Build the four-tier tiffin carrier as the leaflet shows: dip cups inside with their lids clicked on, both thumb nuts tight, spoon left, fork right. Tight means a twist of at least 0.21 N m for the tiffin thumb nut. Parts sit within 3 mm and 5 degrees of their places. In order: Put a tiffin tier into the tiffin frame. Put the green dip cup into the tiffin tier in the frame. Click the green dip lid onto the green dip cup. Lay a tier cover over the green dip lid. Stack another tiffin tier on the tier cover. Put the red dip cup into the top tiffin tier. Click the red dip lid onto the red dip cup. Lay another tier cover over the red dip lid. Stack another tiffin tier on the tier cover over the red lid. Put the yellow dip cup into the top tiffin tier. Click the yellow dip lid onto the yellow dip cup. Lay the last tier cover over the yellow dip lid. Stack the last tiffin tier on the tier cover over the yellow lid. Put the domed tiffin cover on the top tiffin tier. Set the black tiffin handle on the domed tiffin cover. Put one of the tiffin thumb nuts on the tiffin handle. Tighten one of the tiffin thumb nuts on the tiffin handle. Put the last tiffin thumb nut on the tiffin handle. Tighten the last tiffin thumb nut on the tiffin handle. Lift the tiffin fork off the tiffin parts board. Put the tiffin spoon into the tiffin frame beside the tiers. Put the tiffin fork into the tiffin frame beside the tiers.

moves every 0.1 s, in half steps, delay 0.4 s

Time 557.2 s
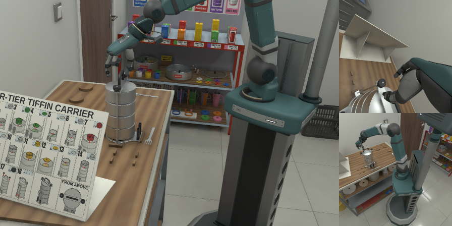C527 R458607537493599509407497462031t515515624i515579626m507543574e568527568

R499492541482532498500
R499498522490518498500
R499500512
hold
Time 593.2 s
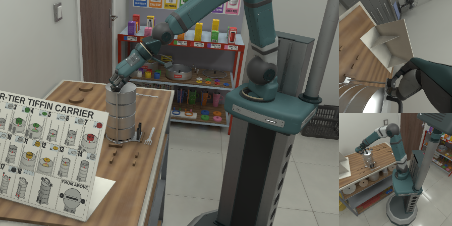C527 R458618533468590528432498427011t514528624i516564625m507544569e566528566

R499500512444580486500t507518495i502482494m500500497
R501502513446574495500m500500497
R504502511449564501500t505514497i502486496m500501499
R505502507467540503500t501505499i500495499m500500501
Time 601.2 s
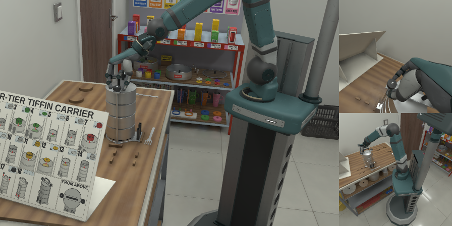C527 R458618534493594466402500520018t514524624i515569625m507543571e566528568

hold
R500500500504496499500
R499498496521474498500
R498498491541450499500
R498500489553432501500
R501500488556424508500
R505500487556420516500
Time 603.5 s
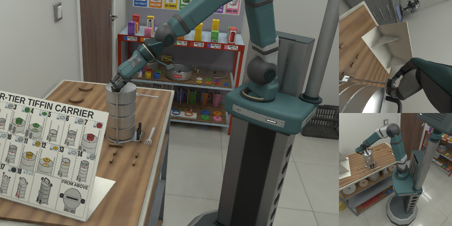C527 R458618533457585530440498420012t515527624i516565626m506543571e567527566

R499500514444580486500t503509498i501490498m500500497
R503502513446574496500
R503502513449564501500t502508498i501492498m500501499
R504502509467540503500t500502500i500497499m500500501
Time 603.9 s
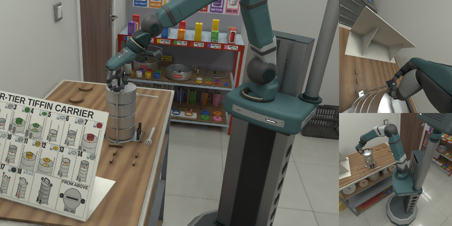C527 R458618533496600508408499461011t514528624i516564625m506543567e562529566

Rt500498500i500501499
Rt500496500i500503500
Rt500496500i500503500
hold
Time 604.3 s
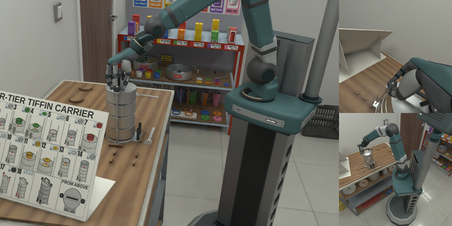C527 R458618534494594468401500517011t515528624i516565626m506544564e565528568

Rt500499500i500502500m500500502
Rm500500505
R498498500504496499500t501499500i500501500m500500506
R497498495521474498500i500501500m500500503
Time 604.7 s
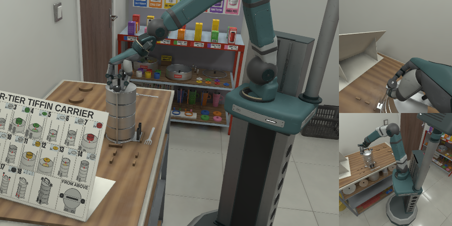C527 R458618534493594465402500520015t514525624i515568625m506543565e566528568

R498498491541450499500m500500502
R498500489553432501500m500500502
R501500488556424508500
R503500486556420516500m500500502
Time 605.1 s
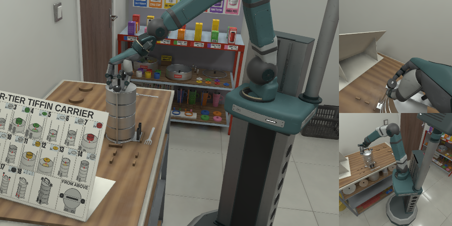C527 R458618534494594468401500517017t515524624i515570626m506543570e565528568

R506500489556418524500m500500502
R510502490554422534500m500501502
R512504492550426542500t500504501i500495500
R513504495545438548500
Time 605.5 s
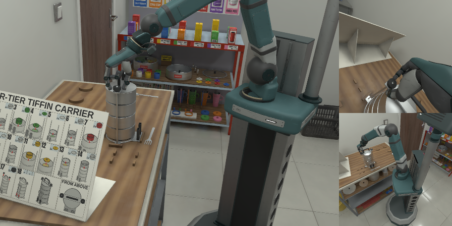C527 R458618534498600503405499468018t515523624i515570626m506543572e562529566

R511506496539448549500t500504500i500495500
R509504498523470534500t500505500i500499500
R504502499509488514500t500505499i500495499
Rt500511497i501487496m500500498
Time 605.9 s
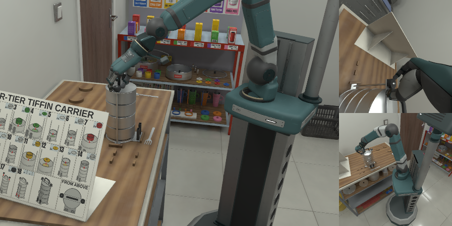C527 R458618533469591528431499427018t515524624i515570626m506543574e566528566

R498500500497504495500t501518495i502480494m500500497
R494496501485520476500t501520493i503480493m500500497
R489494502470540459500t502520494m500500497
R489494504458556450500i503481494m500500497
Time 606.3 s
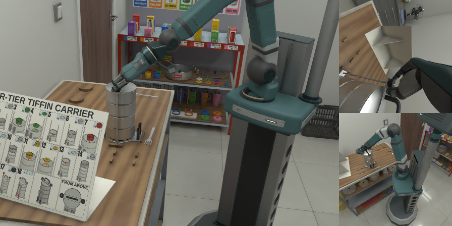C527 R459619533441574532452499412013t515528625i515567626m506544574e569527567

R489494506453568453500m500500497
R490496508449576460500m500500497
R492498510445582470500
R495498513445582480500m500500497
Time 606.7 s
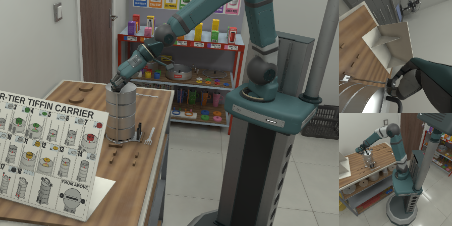C527 R458619533457585531440499420011t515528624i515565625m506544571e567527566

R499500514446578486500
R501502513446574495500m500500497
R503502513449564501500t502515496i502485496
R504502509467540503500t501505499i501495499m500500501
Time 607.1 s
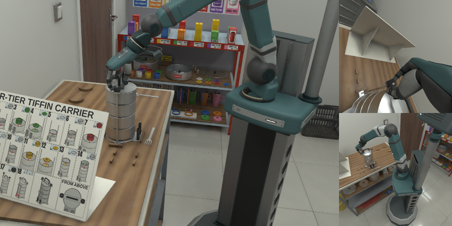C527 R458618533496600508408499462011t514528624i515565625m507544567e562529566

Rt500499500i500501500
R500500502498502500500t500496500i500503500
Rt500495500i500504500
hold
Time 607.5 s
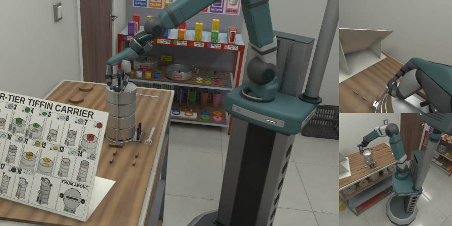C527 R458618534496596471401499513011t514529624i515565625m507544564e565528568

R500500500500500500500m500500501
Rm500500505
R500500500504496501500m500500506
R499498496521474498500m500500502
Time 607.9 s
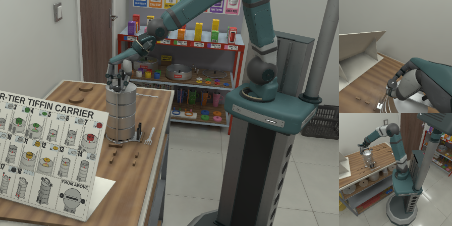C527 R458618534493594466402500520017t514525624i515569626m507544566e566528568

R497498493542450497500m500500502
R496498489553432501500m500500502
R499500487556424508500
R504498489555420518500m499500502
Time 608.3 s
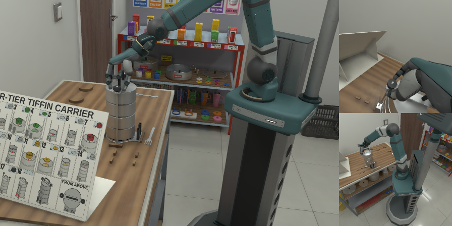C527 R458618534494594468401500517019t514523624i515570626m507544571e565528568

R508500490556418526500m499500502
R510502490552422534500
R512504492550428542500t501505500i500494500m500500501
R511506494545438548500
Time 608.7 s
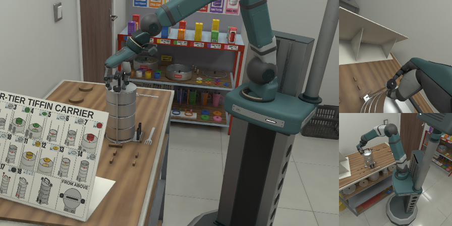C527 R458618534495600508408499461019t514523624i515570626m507544573e562529566

R511506494539448549500t500505500i500493500
R509504498524470532500t500505500
R504502499510488512500t500504499i500494498
Rt501510497i502487496m500500498
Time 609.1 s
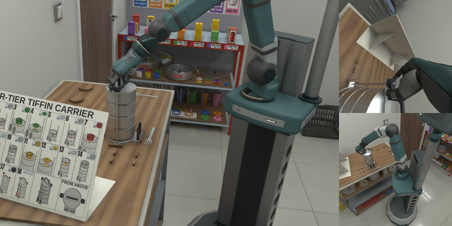C527 R458618533457585531440498420014t515526624i515567626m506543574e567527566

R498500500497502497500t501517494i503480493m500500497
R496496501484520478500t501519494i503479493m500500497
R491494502470540459500t501519494m500500497
R489494504458556450500m500500497
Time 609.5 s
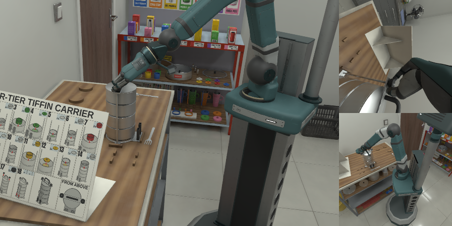C527 R459619533441574532452500413012t515528625i515565626m506543574e569527567

R489494506453568453500m500500497
R490496508449576460500t503519494m500500497
R494498511446580468500
R495498513445582478500m500500497
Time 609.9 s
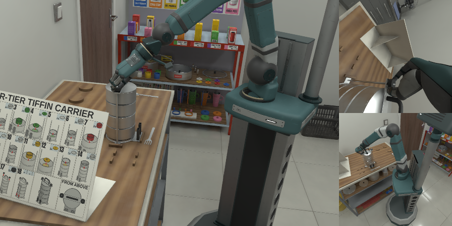C527 R458618533468591528431498427010t514529624i515564625m506544570e566528566

R499500514444580486500
R503502515446574496500t505519494m500500497
R505502513449564501500t504515496i503485495
R504502509467540503500t501505499i501495499m500500501
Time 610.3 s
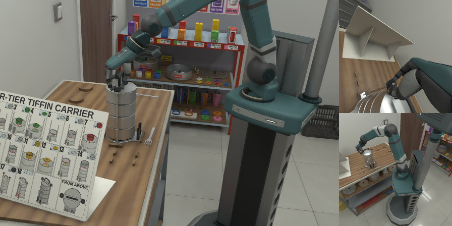C527 R458618533500600498403499475010t513529624i515563625m506544567e562529566

Rt499499500i500501500
R502500502498502500500t499496500i499503500
Rt499494500i499504500
Rt501494500i500505499m500499503
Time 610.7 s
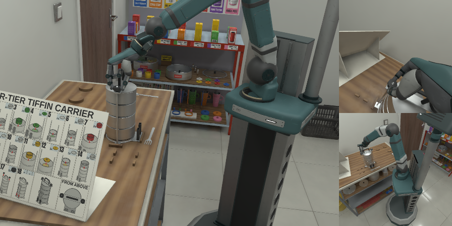C527 R458618534494594468401500517010t514529624i515564626m506544564e565528568

Rt501498500m500500505
Rt502500500i500502500m500500505
Rm500501505
Rm500500502
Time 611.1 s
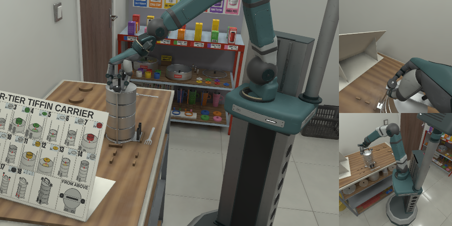C527 R458618534493594466402500520017t513524624i515568626m506544566e566528568

Ri500499500m500500502
Rm500500502
hold
hold
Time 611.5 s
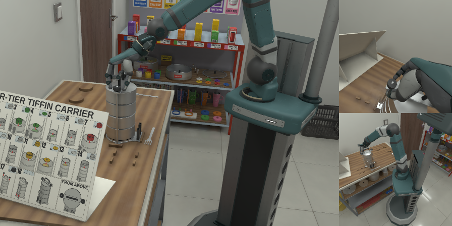C527 R458618534493594466402500520019t515523624i515571626m506543573e566528568

R497498495521474498500
R496498491544448497500
R496500489555430502500
R501500488556424508500
R504498489555420518500
R508500490556418526500
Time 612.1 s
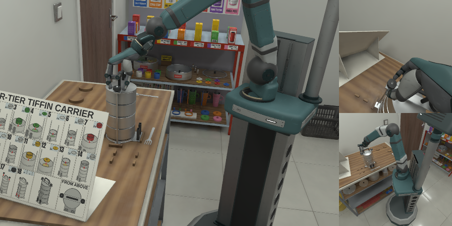C527 R458618534499598479400499503019t515523624i515571626m506543574e564528567

R510504490554422534500
R512504492550428542500t500504500i500494500
R511504494545438548500
R511506494539448549500t500504500i500494500
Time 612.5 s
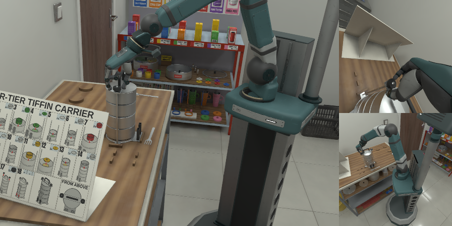C527 R458618534492599512411498455019t515523624i515571626m506543574e562529566

R509504498524470532500t500503500
R504502499510488512500i501494498
Rt501510497i502487496m500500497
R498500500497502495500t501517495i503480493
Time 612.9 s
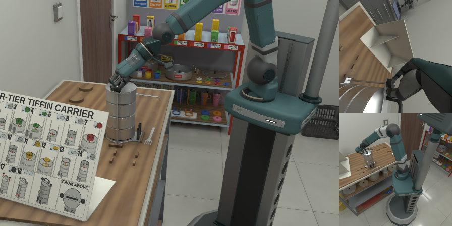C527 R458618533447579532447499415014t515526624i515567626m506543574e569527567

R496498501484520478500t501518494m500500497
R491494502470540459500t501518495i503480494m500500497
R489494504458556450500t502518495i503481494m500500497
R489494506453568453500m500500497
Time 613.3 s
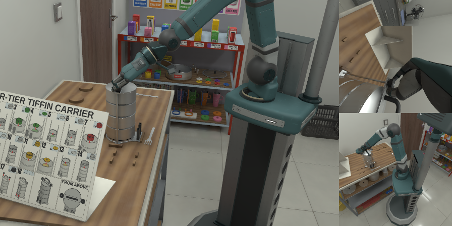C527 R459619533441574532451500413012t515527624i515565625m507544573e569527567

R490496508449574460500m500500497
R494498511445580470500
R497500514443582478500t505518495m500500497
R499500514444580486500
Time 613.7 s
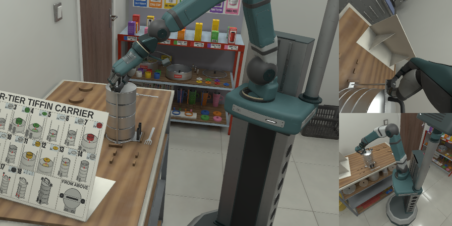C527 R458618533474593526427499432011t513528624i515564625m507544569e566528566

R503502515446574495500m500500497
R505502513449564501500t504514497i502486496
R504502509467540503500t501505499i501495499m500500501
Rt499499500i500501500
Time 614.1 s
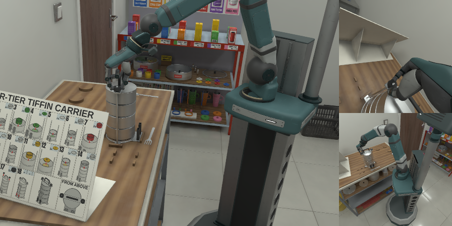C527 R458618533501599488401500489010t513528624i515564625m507544566e563529567

Rt499496500i500503500
Rt500495500i500504500
Rt500496500
Rt500498500m500500501
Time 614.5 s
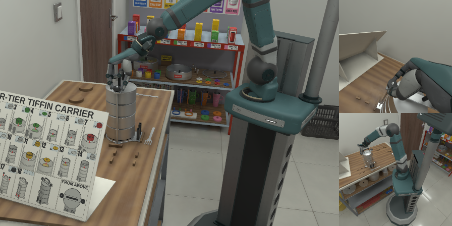C527 R458618534493594466402500520011t513528624i515565625m507544565e565528568

Rt501500500i500501500m500500504
Rt502500500i500501500m500500506
Rm499500506
Ri500501500m499500502
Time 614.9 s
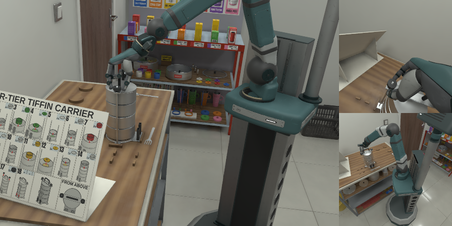C527 R458618534493594466402500520018t513523624i515569626m507544566e565528568

Rm500500502
Rm500500502
hold
hold
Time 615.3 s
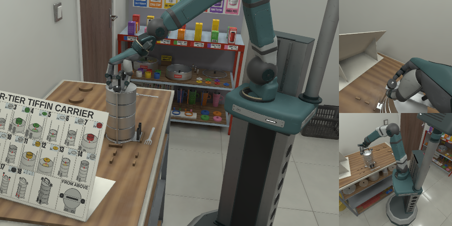C527 R458618534493594466402500520018t514523624i515570626m506543572e566528568

R499500496521476498500
R496500491544448497500
R496500489555430502500
R501500488556424508500
R504500489556420516500
R508502490556418524500
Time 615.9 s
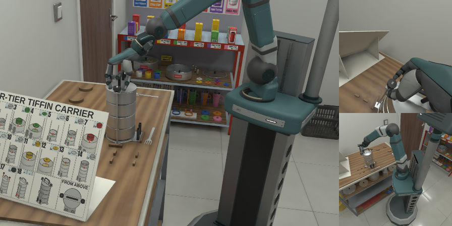C527 R458618534499598479400499502018t515524624i515571626m506543574e564528567

R508502490554422534500
R512504492550428542500t501504501i500494500
R513504495545436548500
R513506495539448549500i500494500
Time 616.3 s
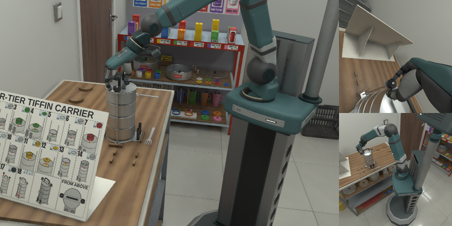C527 R458619534489598517415499448018t515524624i515571626m506543574e563529566

R507504497523470534500t500506500i500499500
Rt500506498i501494498
R500500500502498502500t501512496i502486496m500500498
R498500500497502495500t501519494i503480493m500500497
